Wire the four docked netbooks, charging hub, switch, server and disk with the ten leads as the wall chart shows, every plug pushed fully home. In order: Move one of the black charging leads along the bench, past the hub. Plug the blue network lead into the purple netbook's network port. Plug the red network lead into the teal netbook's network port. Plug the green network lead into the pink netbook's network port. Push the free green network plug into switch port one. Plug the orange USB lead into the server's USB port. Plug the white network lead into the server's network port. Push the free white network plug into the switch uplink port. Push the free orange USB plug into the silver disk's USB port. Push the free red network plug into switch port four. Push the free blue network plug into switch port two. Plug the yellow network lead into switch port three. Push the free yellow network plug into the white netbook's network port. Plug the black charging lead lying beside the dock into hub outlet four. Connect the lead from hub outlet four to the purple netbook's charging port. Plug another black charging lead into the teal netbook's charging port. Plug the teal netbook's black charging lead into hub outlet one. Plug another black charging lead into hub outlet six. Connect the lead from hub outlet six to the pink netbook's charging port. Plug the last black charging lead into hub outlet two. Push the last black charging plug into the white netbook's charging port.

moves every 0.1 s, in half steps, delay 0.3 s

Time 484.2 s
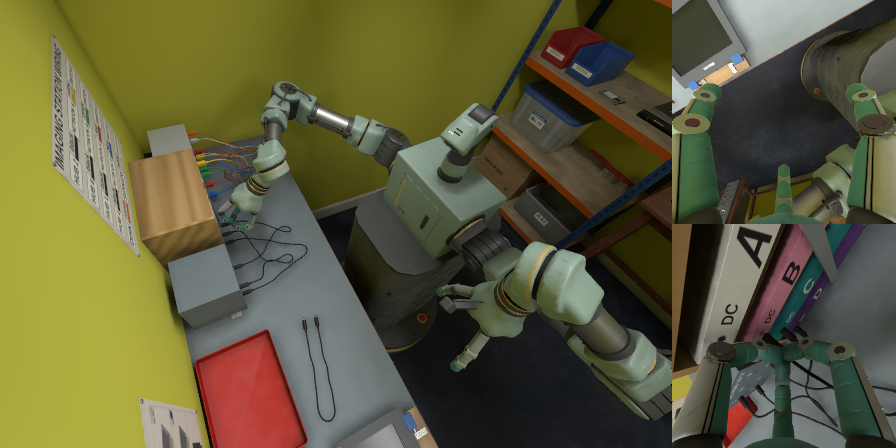C556 R441698380446581476574559533001t500491631i507502634m492503634e478649465 L580650292500600500452500587142t500582647i571459647m429459647e634628266

hold
hold
R494496500
R490496499498500504500
R486496497
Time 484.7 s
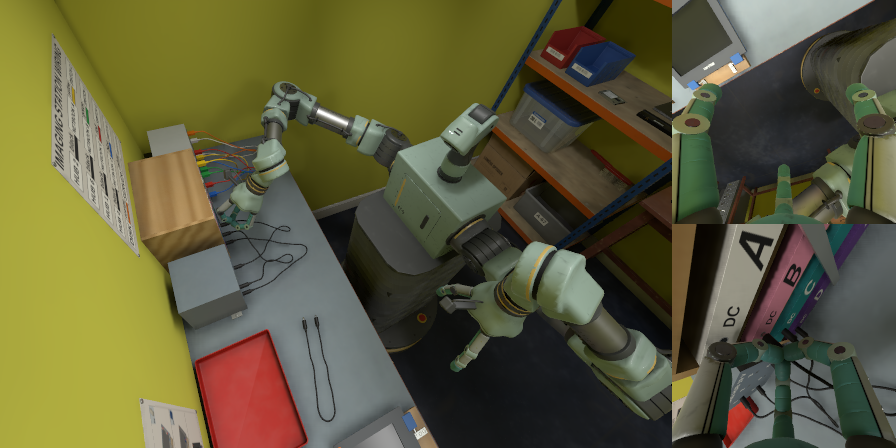C556 R441698380446580476573560532001t500492631i507502634m492503634e478650465 L580650292500600500452500587142t500582647i571459647m429459647e634628266

R484496497
R480494495
R480494493
R478496492t500503498m512493491
R480498493
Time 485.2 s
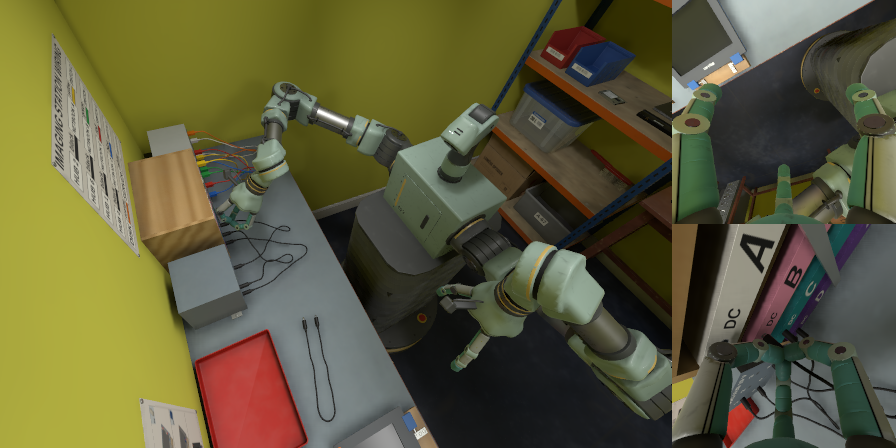C556 R440698380445580475573560532001t500492631i508503634m492504634e478650465 L581650292500600500452500587142t500582647i571459647m429459647e634628266

R480496495
hold
hold
R498500502500500500500
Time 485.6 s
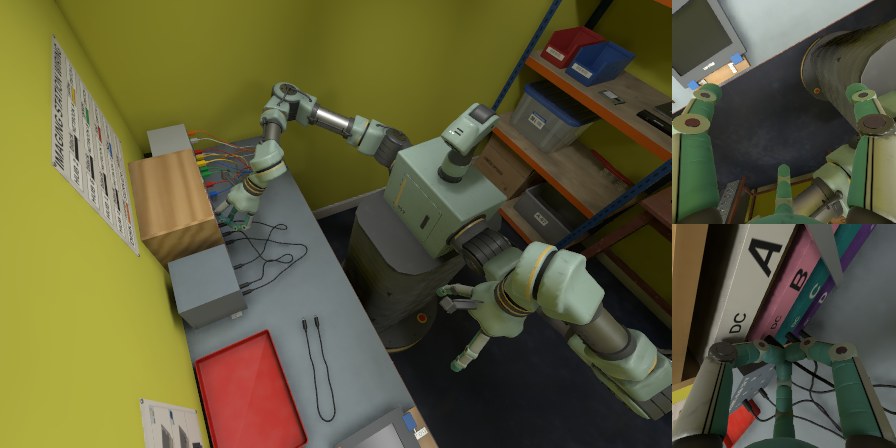C556 R439697380445580475573560532001t500493630i508504634m492505634e477650464 L581650292500600500452500587142t500582647i571459647m429459647e634628266

hold
hold
hold
hold
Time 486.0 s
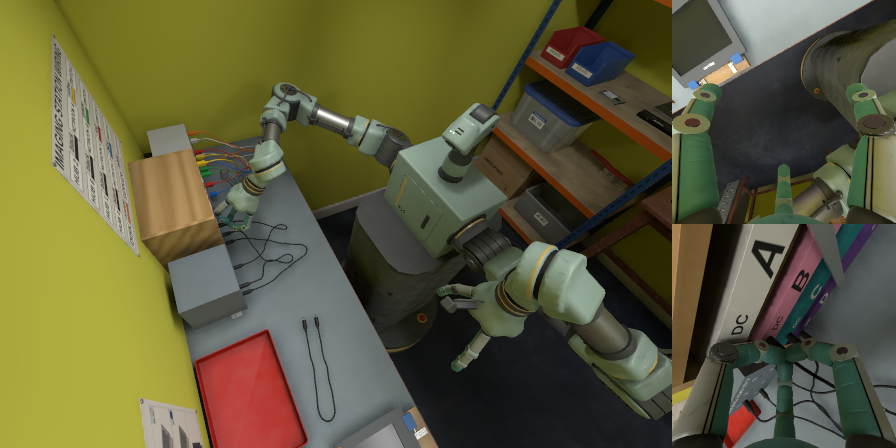C556 R439697379445580475573560532001t500494630i508505634m492506634e477650464 L581650292500600500452500587142t500582647i571459647m429459647e634628266

R494498500
R492498497
R490498497
R488498497
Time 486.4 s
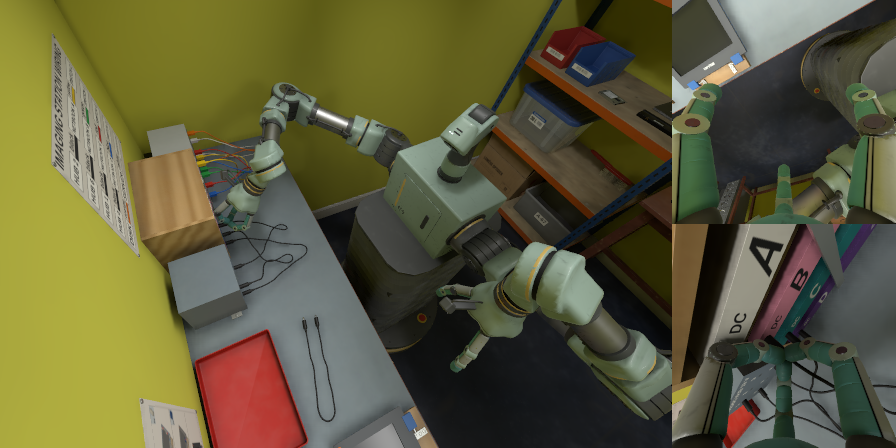C556 R439698379445580476573560532001t500493630i508504633m492505633e477650464 L580650292500600500452500587142t500582647i571459647m429459647e634628266

hold
hold
hold
hold
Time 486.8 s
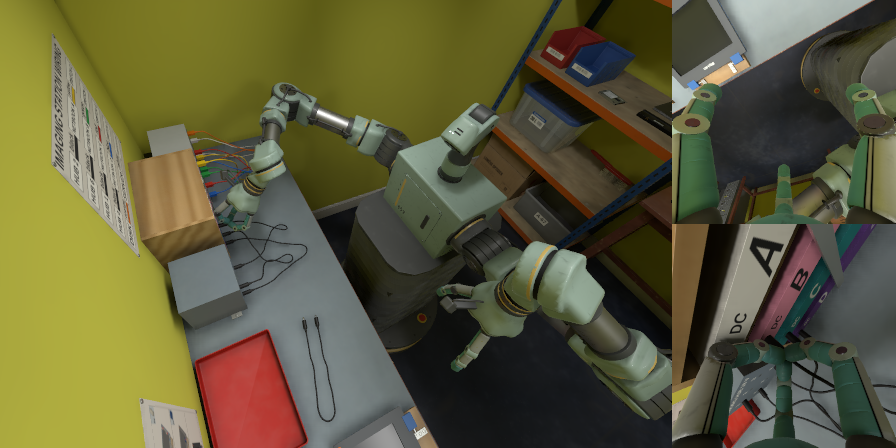C556 R439697379445580476573560532001t500493630i508504633m492505633e477650464 L581650292500600500452500587142t500582647i571459647m429459647e634628266

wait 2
R496498502t500501499i489494493m510494493
R502498504t500497501i496498496m504498496
Rt500492502i504503498m496502498
R504496504t500491502i507505499m493504499
R519482511t500491502i508505500m493504500
R537464519t500492503i505503501
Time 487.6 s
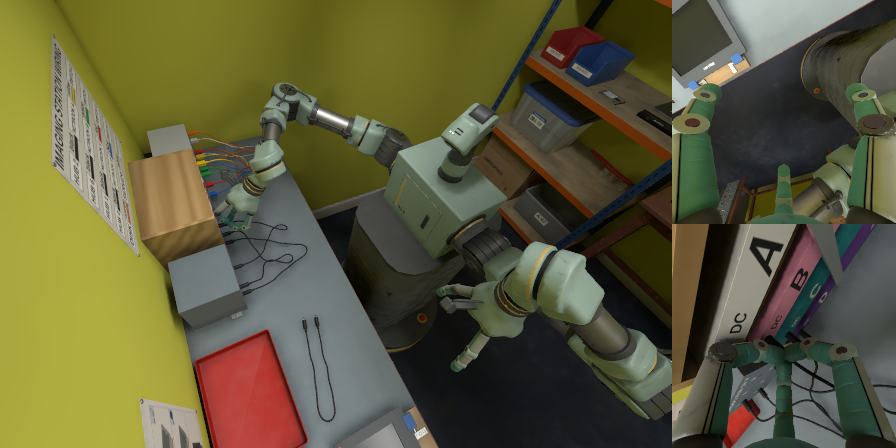C556 R439697379445580476573560532001t500492630i508504633m492505633e477650464 L580650292500600500452500587142t500582647i571459647m429459647e634628266

R559452522t500497502m499501501
R573448523t500501500
R575456519
R567466517
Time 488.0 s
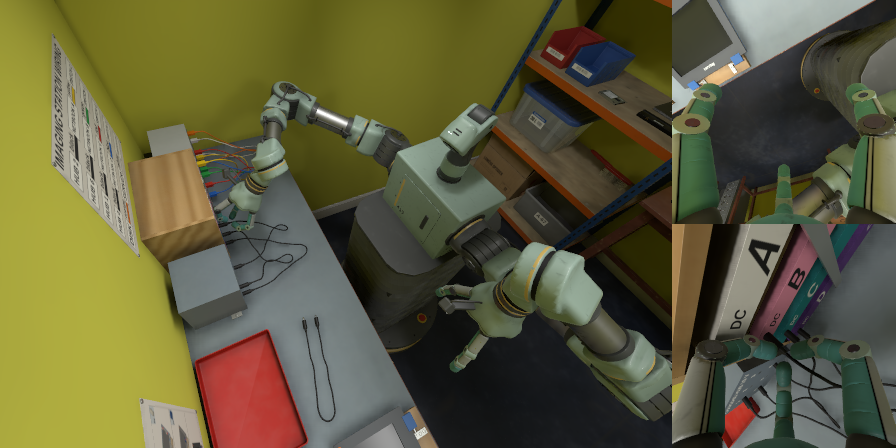C556 R440697380445580475573560532017t500483632i514508632m486508632e478649465 L580650292500600500452500587142t500582647i571459647m429459647e634628266

R553476512
R542482507
hold
R514494503
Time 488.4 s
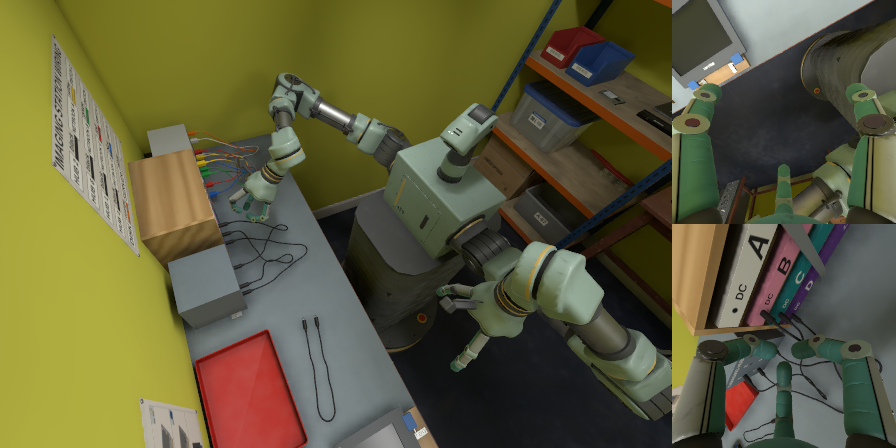C556 R452688384445580475573560532019t500483633i515509632m485509633e480644468 L580650292500600500452500587142t500582647i571459647m429459647e634628266

R506496502
hold
hold
B500501500
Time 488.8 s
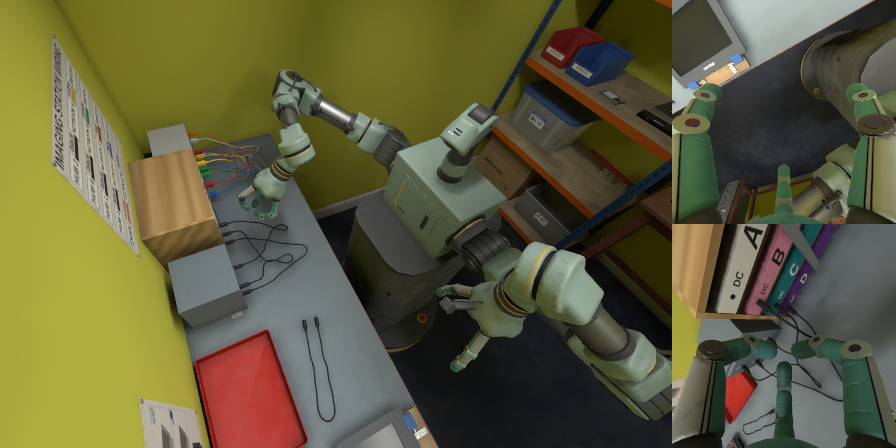C556 R457687384445580475573560532019t500483632i515509632m485509633e481642469 L580650292500600500452500587142t500582647i571459647m429459647e634628266

B500509500
B501522500
B503537499
B503548499
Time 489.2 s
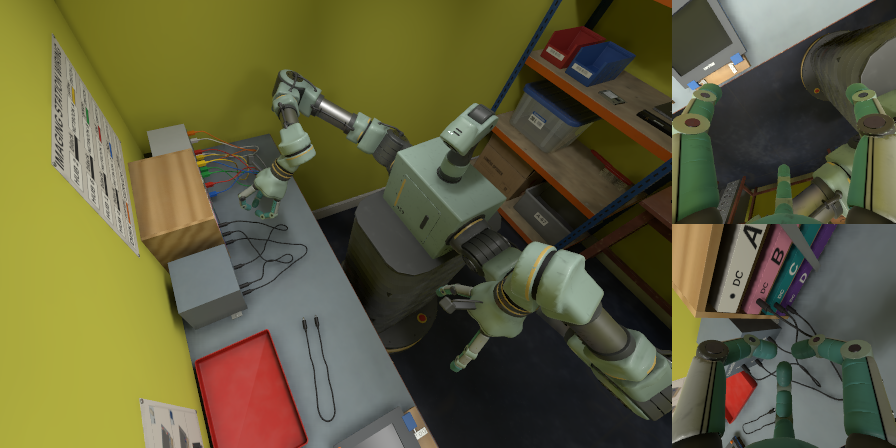C556 R458687384445580475573560532019t500483632i515509632m485509633e481642469 L580650292500600500452500587142t500582647i571459647m429459647e634628266

B503553499
B503551500
B503544500
B502532500
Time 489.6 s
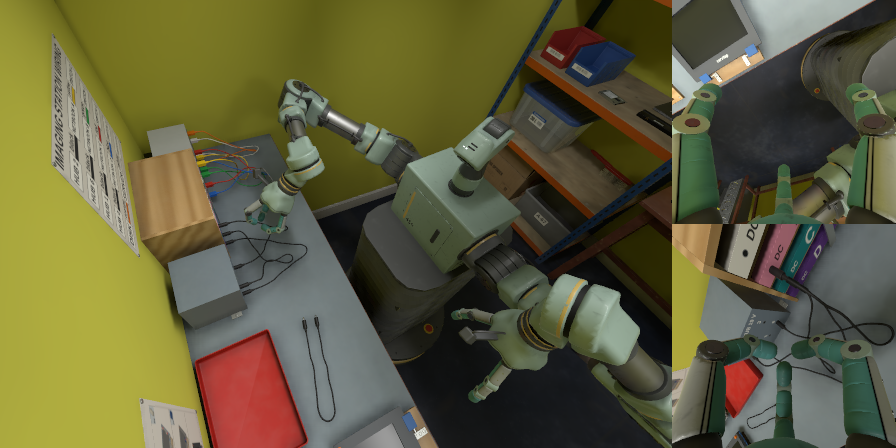C556 R465687369445580476573560532019t500483632i515509632m485509633e487642455 L587651276500600500452500588142t500582647i571459647m429459647e641628254

B501516499
hold
hold
hold
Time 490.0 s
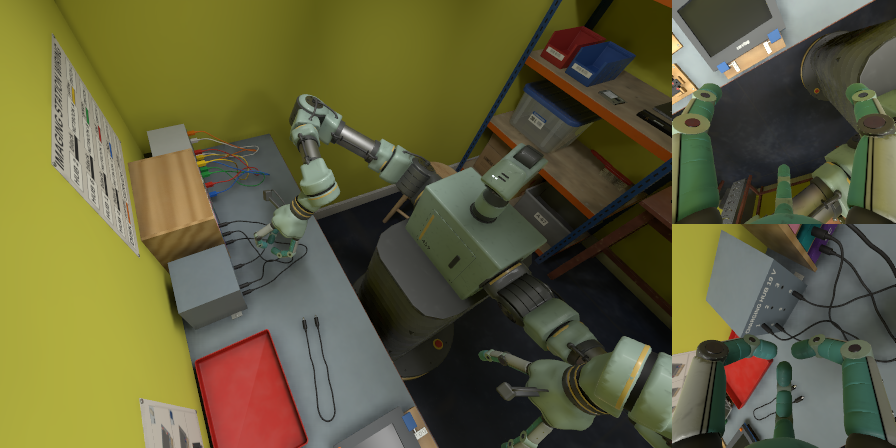C556 R473686353445580476573560532019t500483632i515509632m485509633e496642439 L595651260500600500452500588142t500582647i571459647m429459647e648627236

hold
hold
hold
hold
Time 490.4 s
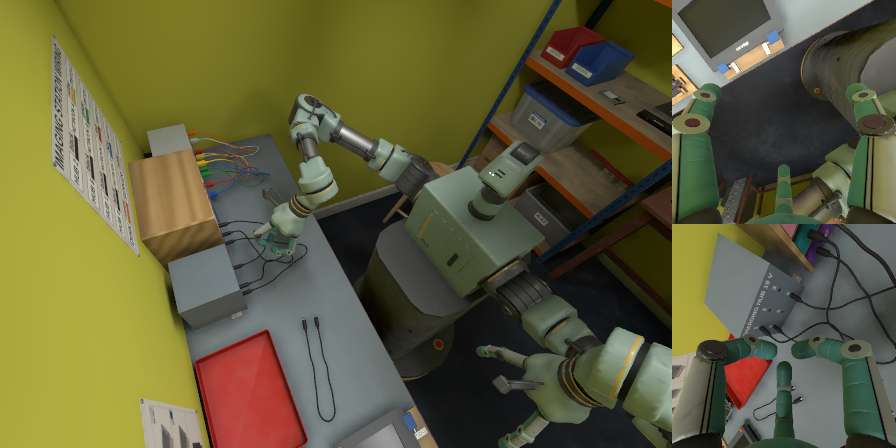C556 R472687355445580475573560532019t500483632i515509632m485509633e496642439 L594650263500600499452501588142t500582647i571459647m429459647e648627236

hold
hold
hold
hold
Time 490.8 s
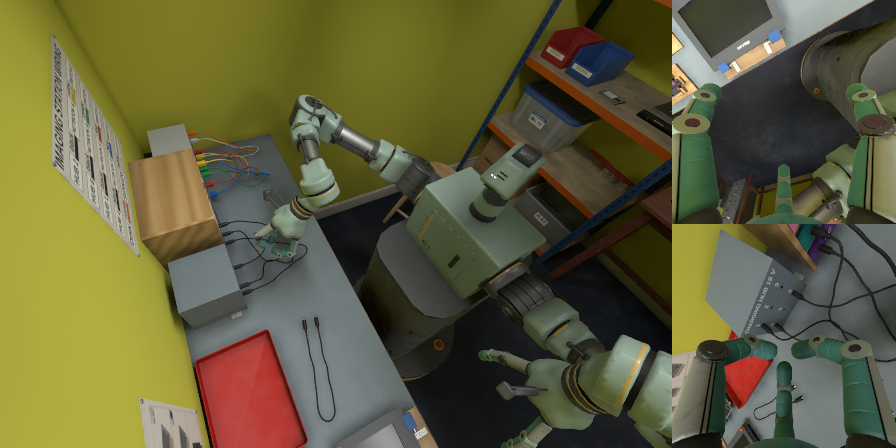C556 R472686354445580476573560532019t500483632i515509632m485509633e496642438 L595650261500600500452500588142t500582647i571459647m429459647e649628235

R516508479508498495500
R527520458517496487500
R539530439525494482500
R541534431532494478500
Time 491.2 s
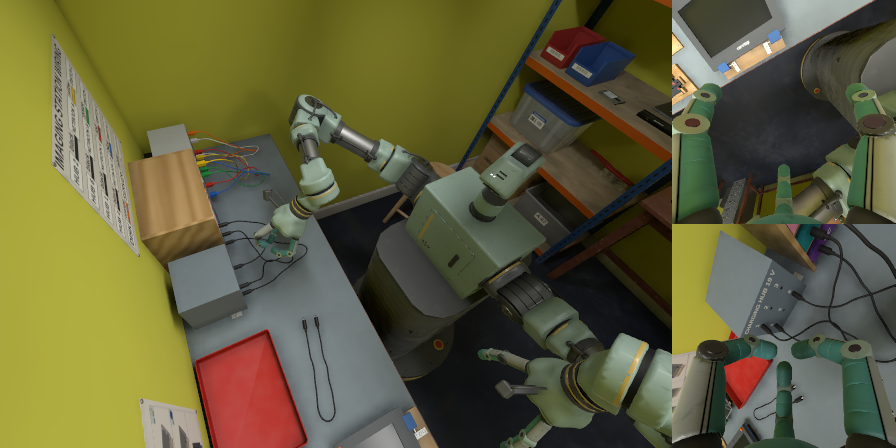C556 R472686354445580476573560532019t500483632i515509632m485509633e496642438 L594650261500600500452500588142t500582647i571459647m429459647e648628235

R543534431536492477500
R541532433536492475500
R539530437538492477500
R537530438538492477500
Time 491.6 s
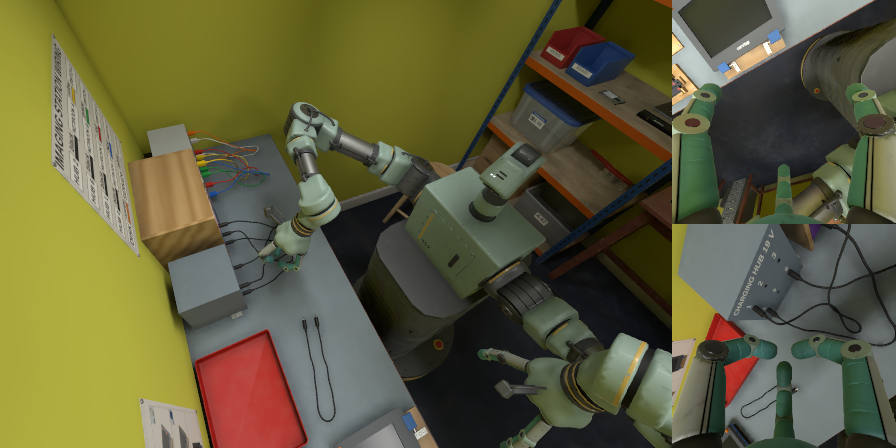C556 R477691346453587484577549540019t500483632i515509632m485509633e494639425 L594650261500600500452500588142t500582647i571459647m429459647e648628236

R536528440538492479500
R536528442538492479500
R538528443538492479500
R538530441539492481500
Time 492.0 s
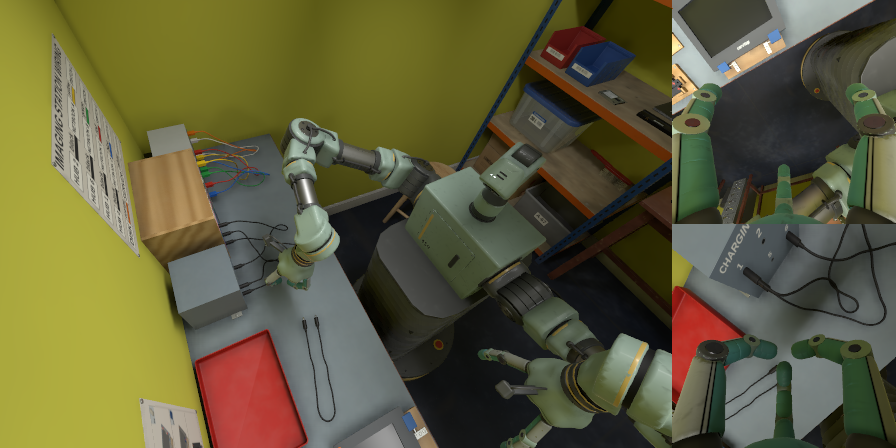C556 R484697334467594505581525554019t500483632i515509632m485509633e494636404 L595650261500600500452500588142t500582647i571459647m429459647e648628236

R539532439539492481500
R539534439539492483500
R539538439537492485500
R536540440537492487500
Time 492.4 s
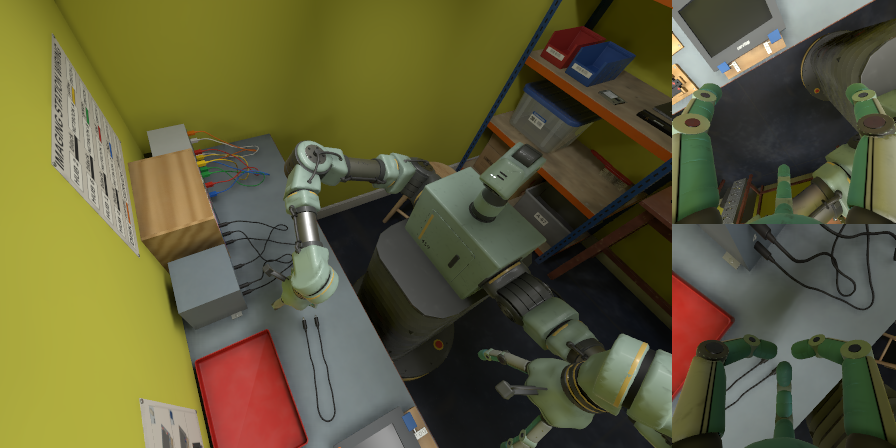C556 R491703325478594524580503560019t500483632i515509632m485509633e498636383 L595650261500600500452500588142t500582647i571459647m429459647e649628236

R534542448531494488500
R529542458525494490500
R518538473516496495500
R511532487510498497500
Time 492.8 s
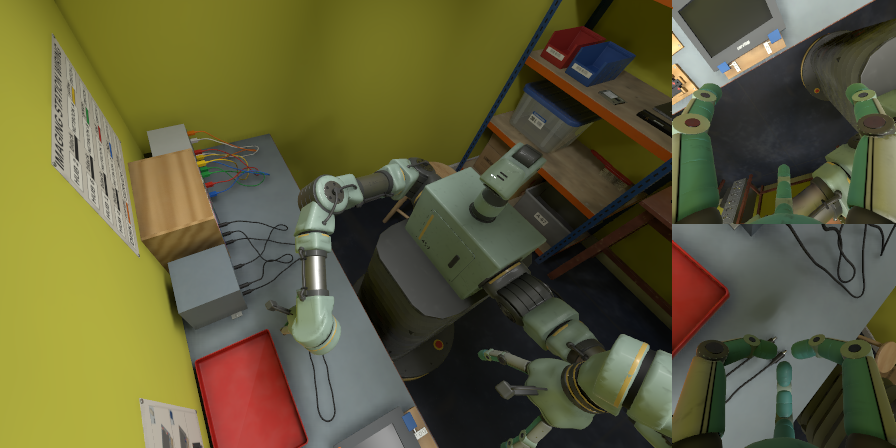C556 R497709315485588544576482562019t500483632i515509632m485509633e508639361 L595650261500600500452500588142t500582647i571459647m429459647e648627236

R504520496
hold
hold
hold
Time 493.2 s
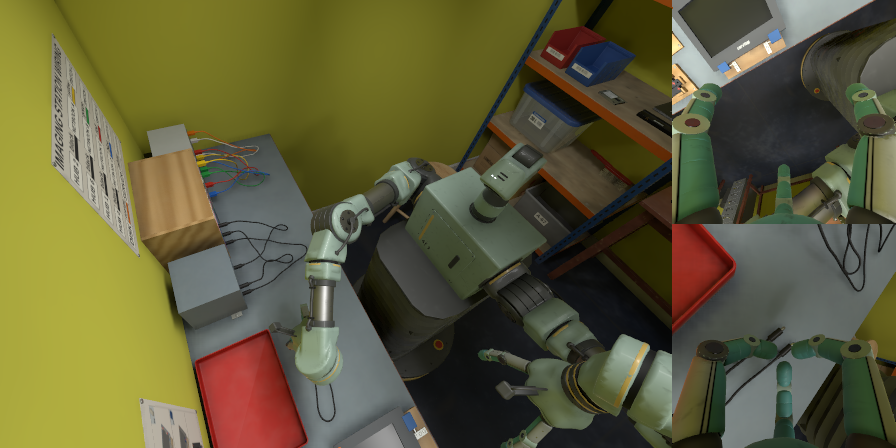C556 R500715310487584553574473561019t500483632i515509632m485509633e515646348 L595650261500600500452500588142t500582647i571459647m429459647e648627236

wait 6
R500496506
hold
hold
hold
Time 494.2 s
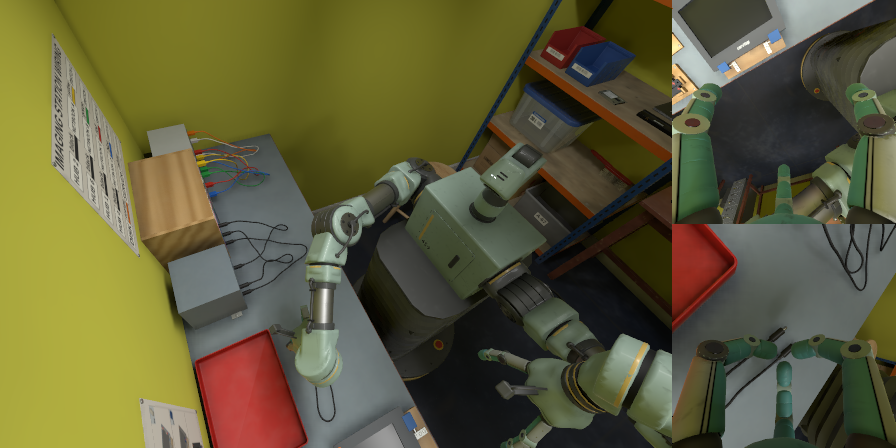C556 R500716310487584553574473561019t500483632i515509632m485509633e516647347 L595650261500600500452500588142t500582647i571459647m429459647e648627236

hold
R501526510
R499552516
R499570520
R499568518500502500500
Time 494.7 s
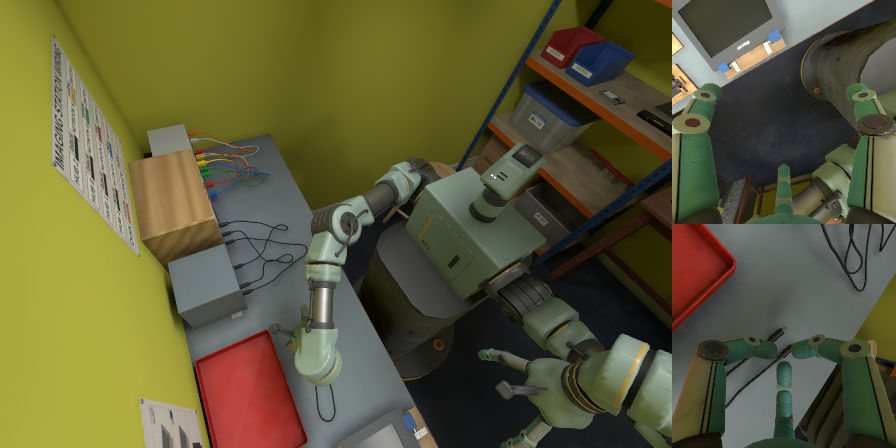C556 R499716311487584553574473561019t500483632i515509632m485509633e516647347 L595650261500600500452500588142t500582647i571459647m429459647e648627236

R499556512
R501542508
R502524504
hold
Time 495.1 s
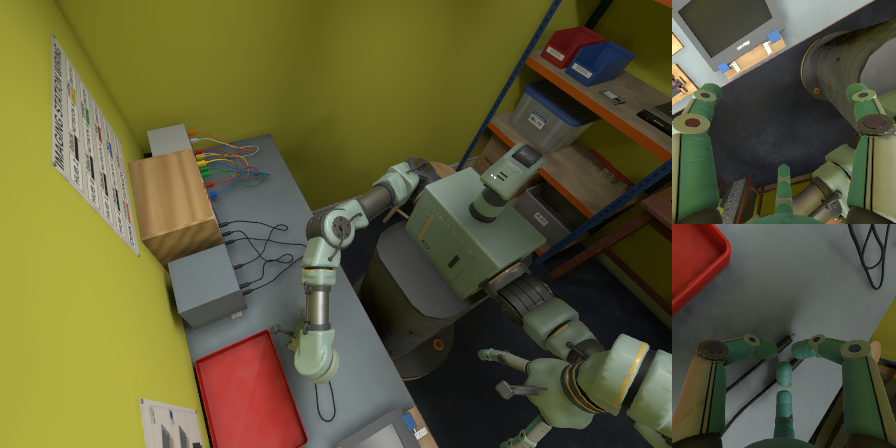C556 R499727313488584553575473561019t500483632i515509632m485509633e513653348 L594650261500600500452500588142t500582647i571459647m429459647e648627236

Rt500504500i497498500m503497500
Ri496498500m503496500
R502506506502498500500t500504500i496497500m503496500
R500506506t500504500i496497500m503495500
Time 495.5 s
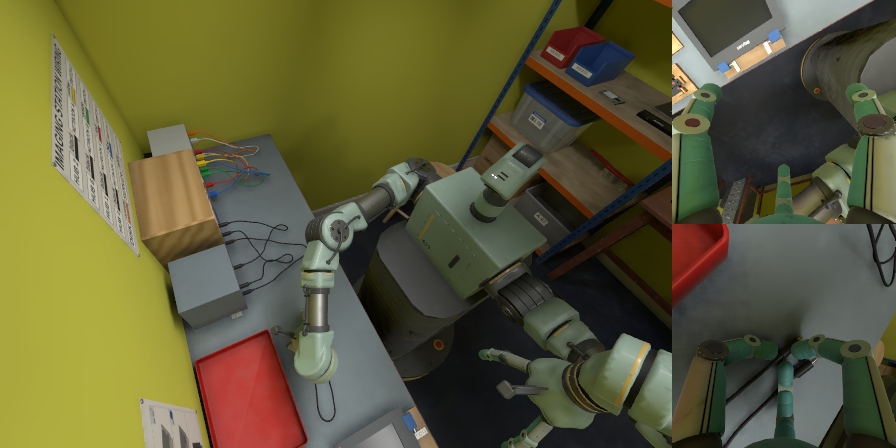C556 R499730313488584553575473560018t500484632i515509632m487510632e512656348 L595650261500600500452500588142t500582647i571459647m429459647e648627236

Rt500504500i501500500m504495499
Rt500502501i501500500
Rt500501499i497498498m502497498
Rt500503498i493496497m503496497
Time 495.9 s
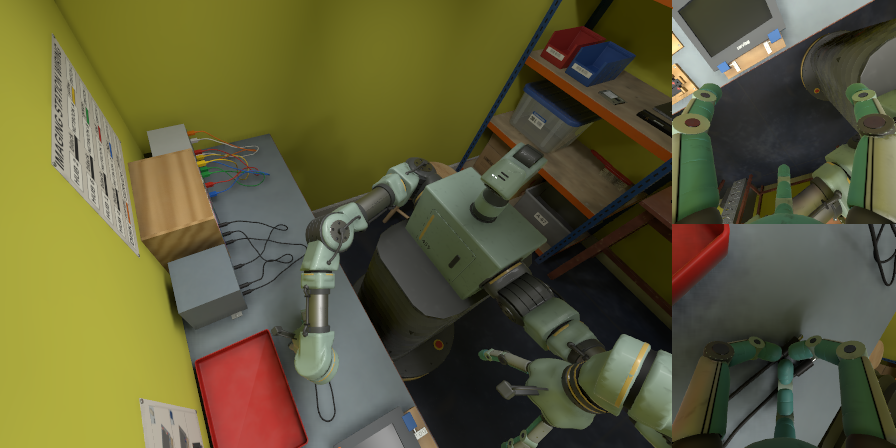C556 R500730313488584553575473560011t500488633i512507633m489508633e512656348 L595650261500600500452500588142t500582647i571459647m429459647e648627236

hold
R500502506
R500500506
hold
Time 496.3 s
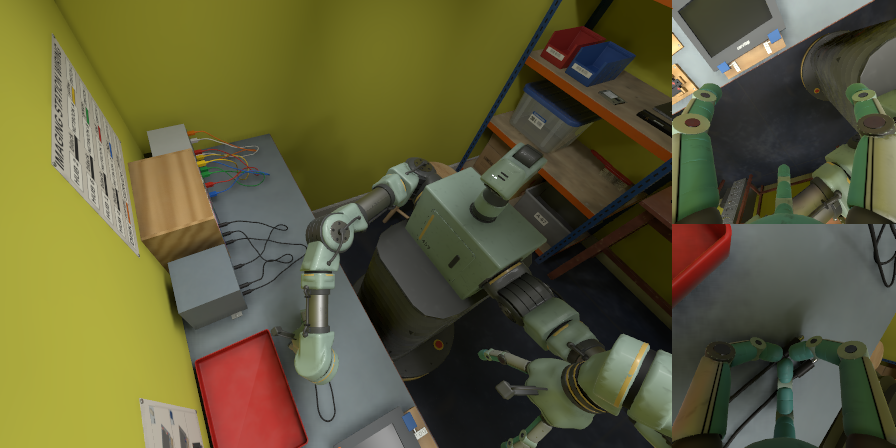C556 R499730313488584553575473561009t500489632i512508632m491507633e512656348 L595650261500600500452500588142t500582647i571459647m429459647e648627236

R500498506
R500494506
R500490506
R502482506
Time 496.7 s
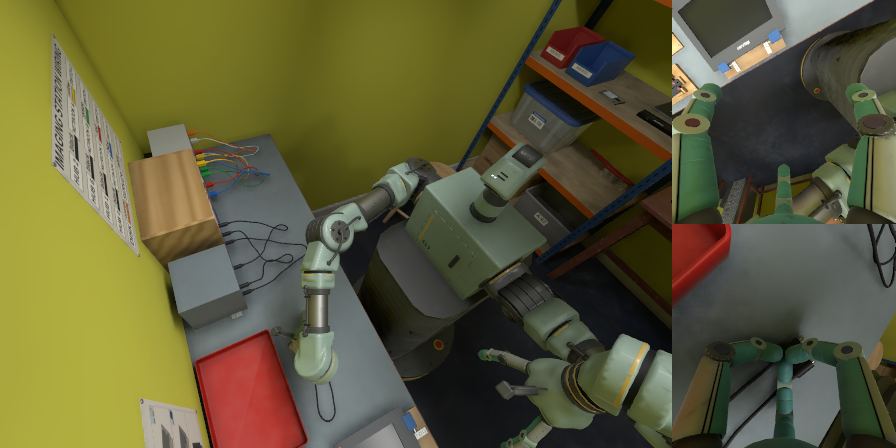C556 R499730313488584553575473561006t500489632i509506630m490507633e512656348 L595650261500600500452500588142t500582647i571459647m429459647e648627236

R502474504i500499501m503498498
R502466502
R502460502
R502460502
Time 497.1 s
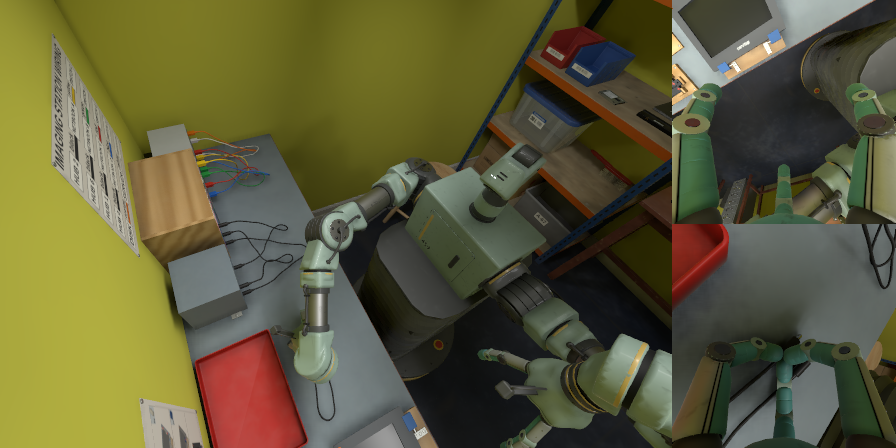C556 R499729313488584553575472561004t500490632i507504630m491506633e512655348 L594650261500600500452500588142t500582647i571459647m429459647e648627236

R502462502
R502474504
R502484504
hold
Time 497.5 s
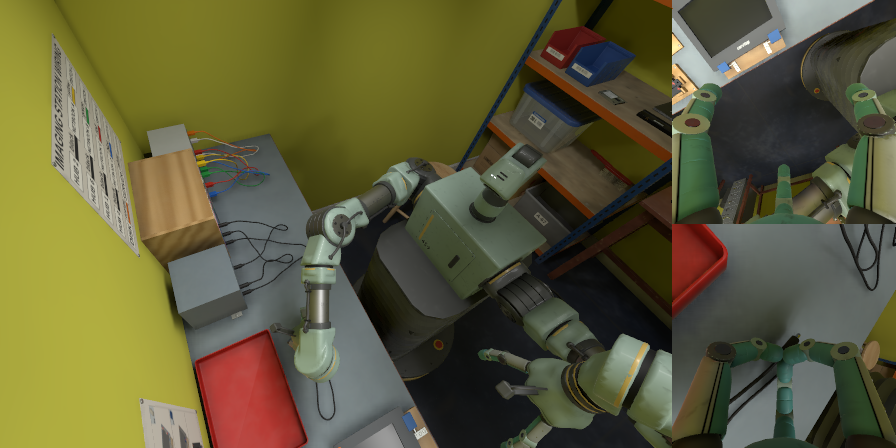C556 R499723313487584553575473561003t500490632i507504630m491506633e513651349 L595650261500600500452500588142t500582647i571459647m429459647e648627236

hold
hold
R495476510500488500500t500503498i499500500m504497497
R491456519502474500500t500504498i497499499m506496496
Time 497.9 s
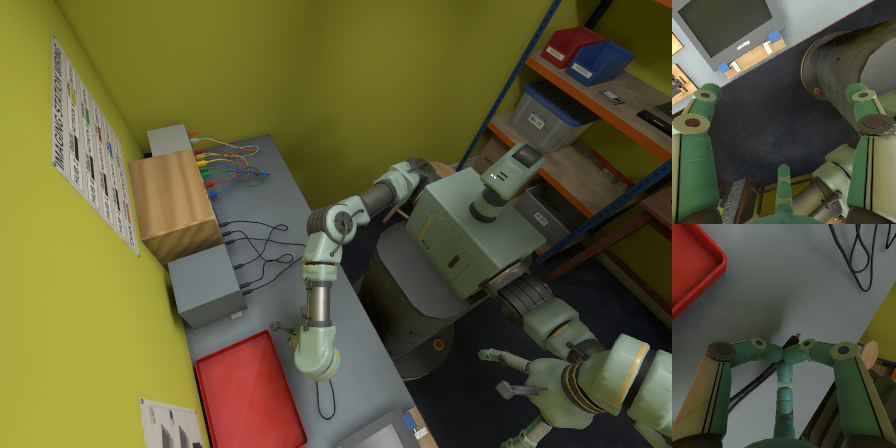C556 R499721313487584553575473561003t500490632i507504630m491506633e513649349 L595650261500600500452500588142t500582647i571459647m429459647e648627236

R486440527502462502500t500505497
R486438533504456502500i497498499m506495496
R483444537504454502500m506495495
R481450539504452502500t500505497
R477458540504452502500e482458551
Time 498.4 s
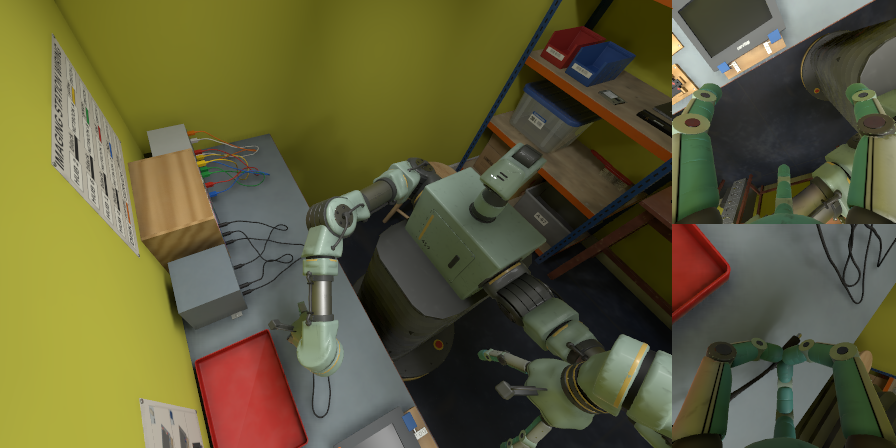C556 R498716315481583552568472568002t500491632i506504630m492506633e513644352 L595650261500600500452500588142t500582647i571459647m429459647e648627236

R477464542504452502500e480462555
R477470544504452502500e480466559
R475474544502452502500e482464561
R475480546502452502500e481468565
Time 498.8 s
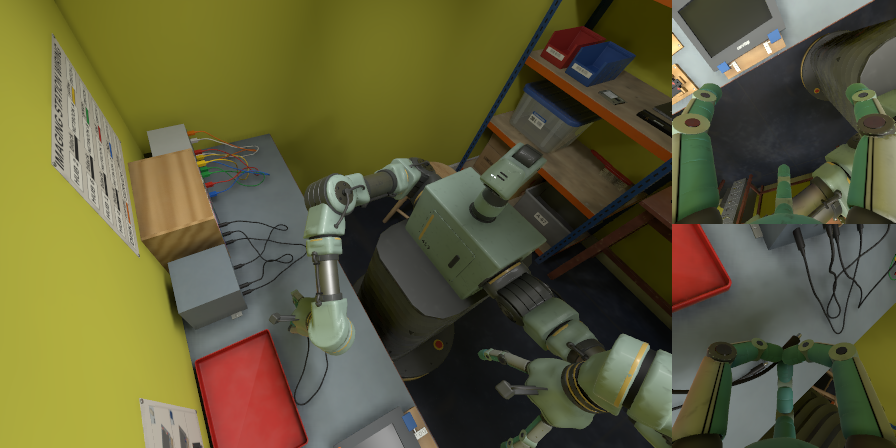C556 R494707321467582547547472583002t500491633i505503630m492506633e511634359 L595650261500600500452500588142t500582647i571459647m429459647e648627236

R475482546502452502500e479472567
R475486546502452502500
R475488546502452502500
R473490546502452504500
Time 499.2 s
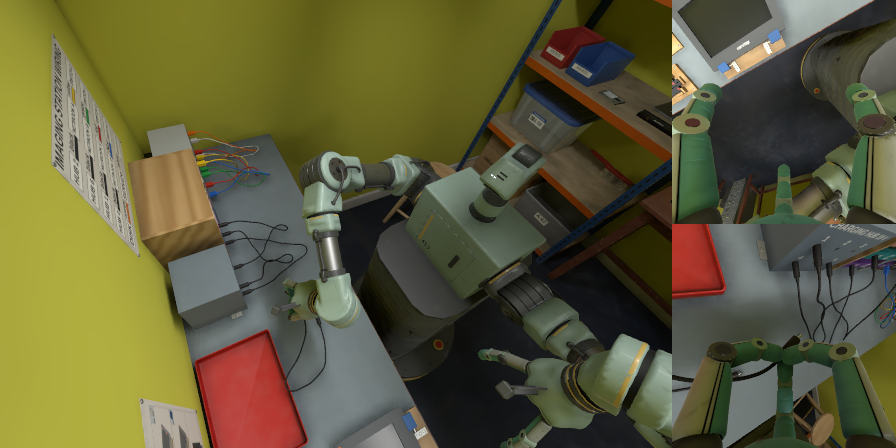C556 R489703327454581537524471593002t500491633i505503630m492506633e508628370 L595650261500600500452500588142t500582647i571459647m429459647e648627236

R473490546502452504500
R470492548502452504500
R470494548500452504500
R468496548500452504500
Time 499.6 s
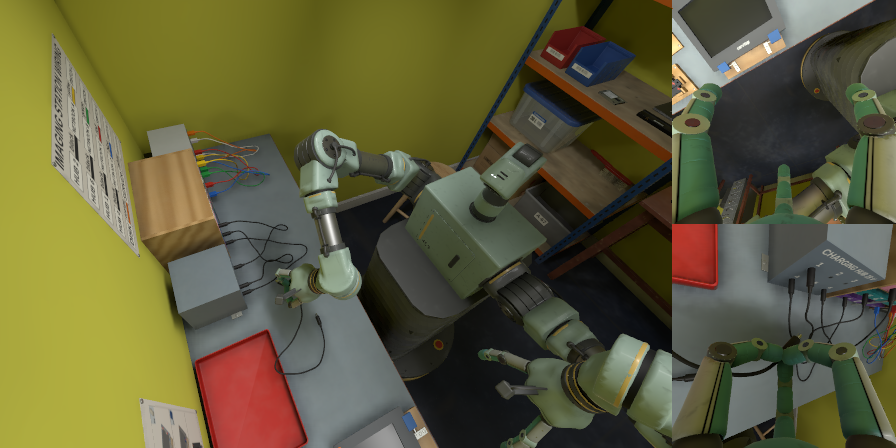C556 R485701334444580524498470595002t500491633i505503630m492506633e504624382 L595650261500600500452500588142t500582647i571459647m429459647e648627235

R466498548500452504500
R463500547500452504500
R460502549500454504500
R456506549500454504500
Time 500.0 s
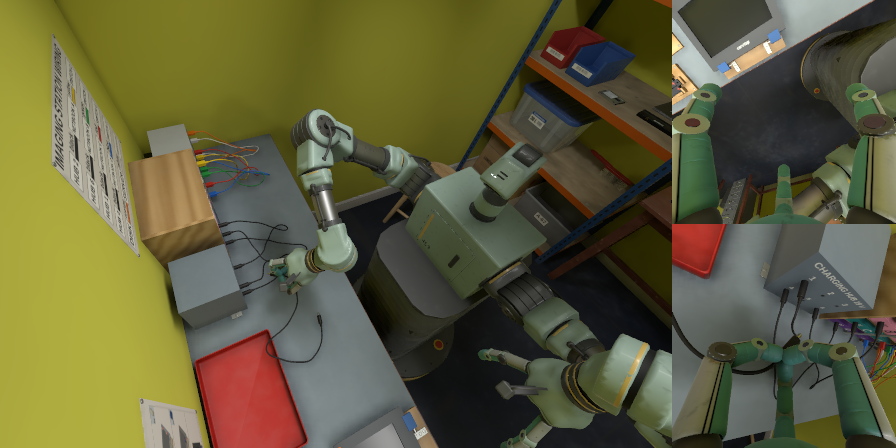C556 R479701341438578508473469591002t500491633i505503630m492506633e501622397 L595650261500600500452500588142t500582647i571459647m429459647e648628235

R455510545500456504500
R455514535498460504500
R456518523498466502500
R459522511498476502500
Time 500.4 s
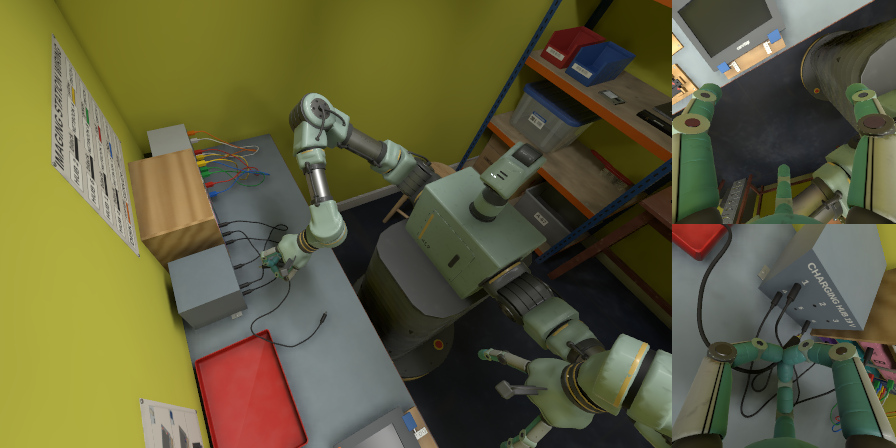C556 R474701347436577494453468582002t500491633i505503630m492506633e499624415 L595650261500600500452500588142t500582647i571459647m429459647e648628235

R462522501500484502500
R466522496
R471516492
R480510495
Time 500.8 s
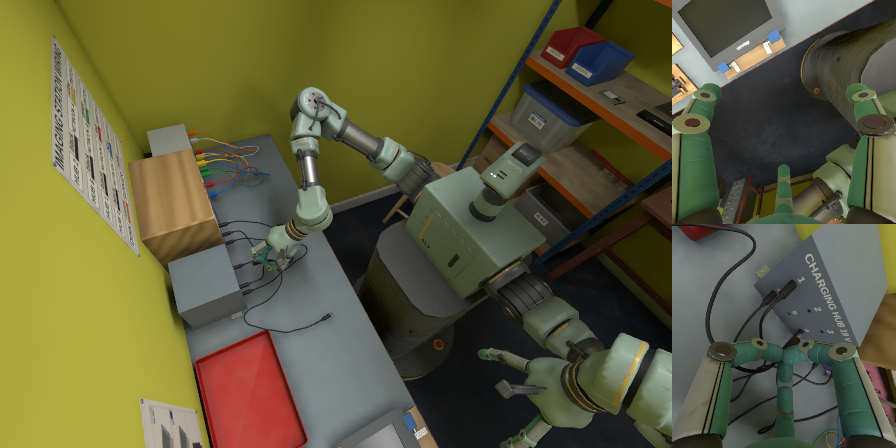C556 R465704352438576478436468569002t500491633i505503630m492506633e498631429 L595650261500600500452500588142t500582647i571459647m429459647e648628235

R490504497
hold
hold
hold
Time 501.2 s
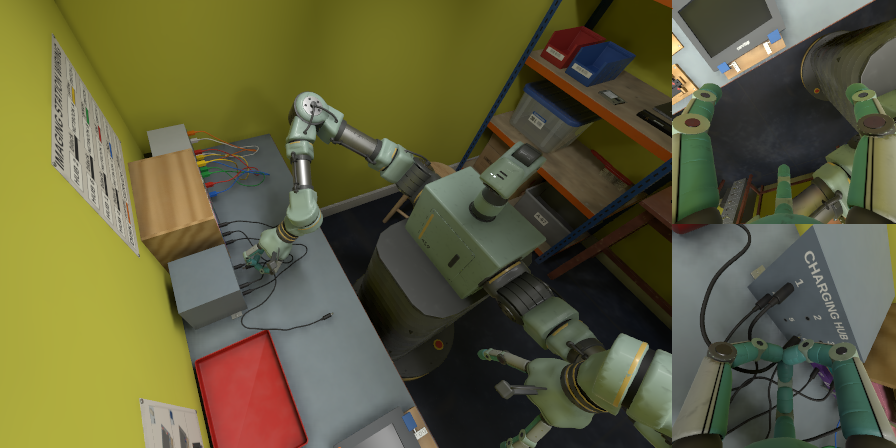C556 R460708351439575476433467567002t500491633i505503630m492506633e496634429 L594650261500600500452500588142t500582647i571459647m429459647e648628235

hold
hold
R502498500
hold
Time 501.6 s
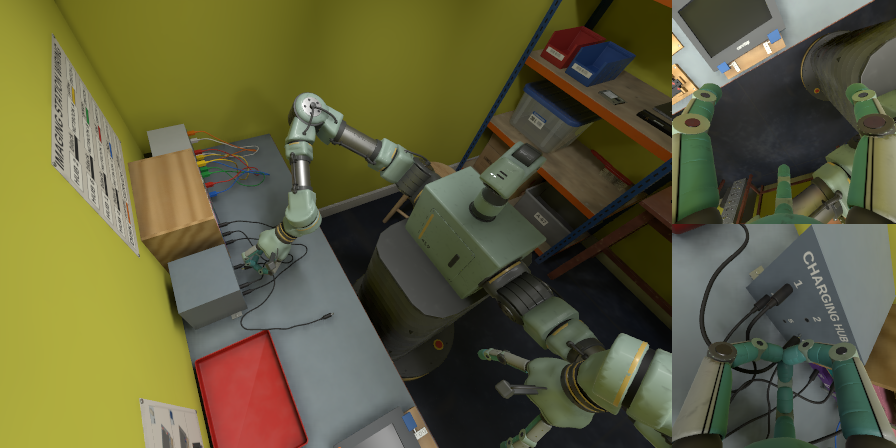C556 R460708351439575476433467567002t500491633i505503630m492506633e496635429 L595650261500600500452500588142t500582647i571459647m429459647e648628235

hold
R502496500
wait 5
R498498500500496500500
R496498496498492502500
R492498495498492502500
R492498495498492502500
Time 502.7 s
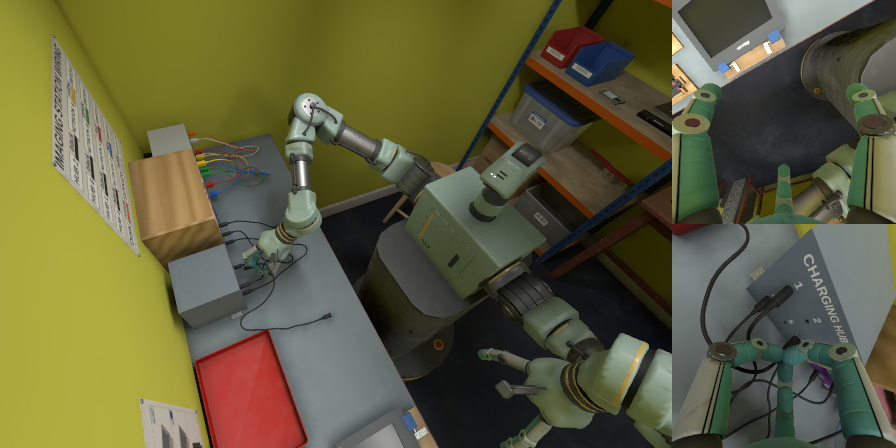C556 R460708350439575476433467567002t500491633i505503630m492506633e496634429 L594650261500600500452500588142t500582647i571459647m429459647e648628235

R492498495
R492498495500494502500
hold
hold
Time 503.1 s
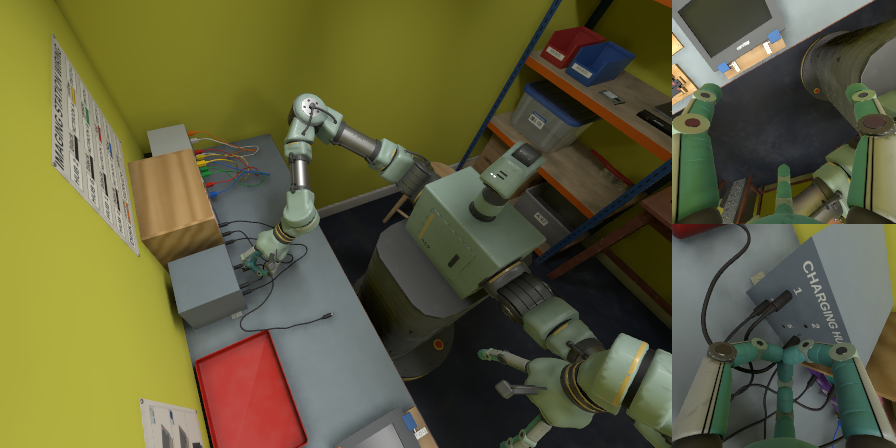C556 R459708349439575473431467564002t500491633i505503630m492506633e496635430 L594650261500600500452500588142t500582647i571459647m429459647e648628235

hold
hold
hold
hold
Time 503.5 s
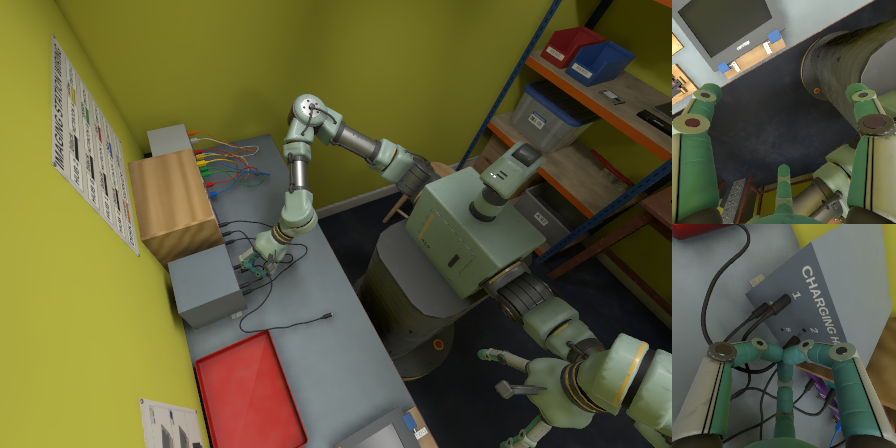C556 R457708348439574472430466563002t500491633i505503630m492506633e496636430 L594650261500600500452500588142t500582647i571459647m429459647e648628235

hold
R500496498
R498494496498502498500
R497492492
R494494496
R494498500
R494502502
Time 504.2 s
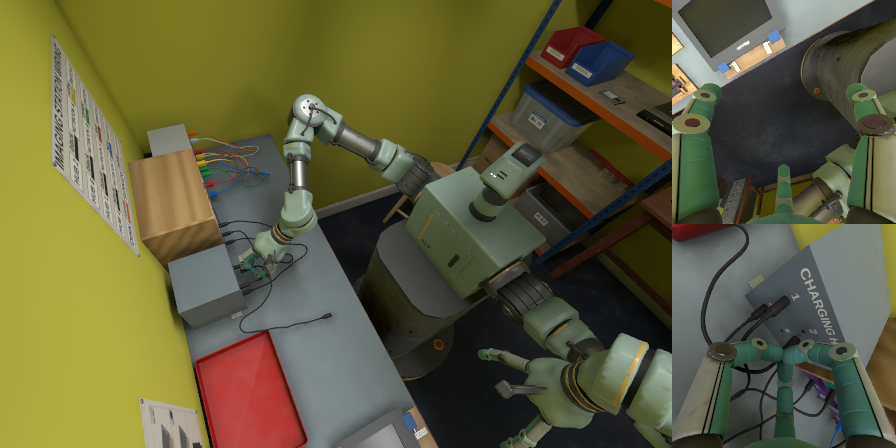C556 R457708348439574472430467563002t500491633i505503630m492506633e496636429 L594650261500600500452500588142t500582647i571459647m429459647e648628235

R496502504
R496502504
R496502504m507495495
R494500502
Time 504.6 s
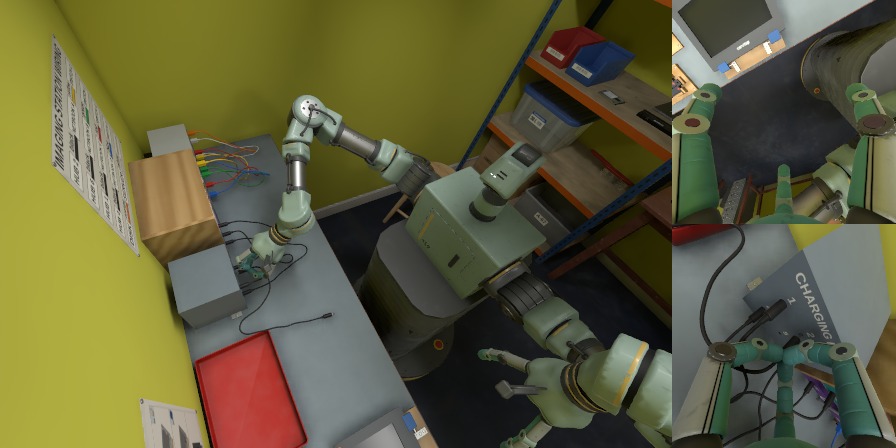C556 R456708347440575472430468563002t500491633i505503630m492506633e495636429 L594650261500600500452500588142t500582647i571459647m429459647e648628235

R494496498i497498498
Rt500506496i496498498m508494494
R496494496t500507496i495497497m509493493
R494496498t500507495i495497496
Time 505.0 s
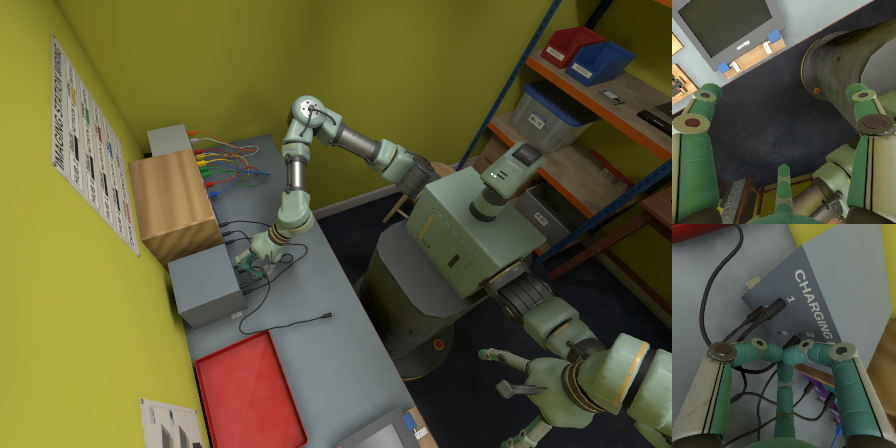C556 R455708347440575472430467563001t500491633i505503630m492506633e495637429 L595650261500600500452500588142t500582647i571459647m429459647e648628235

R494496498
hold
hold
hold
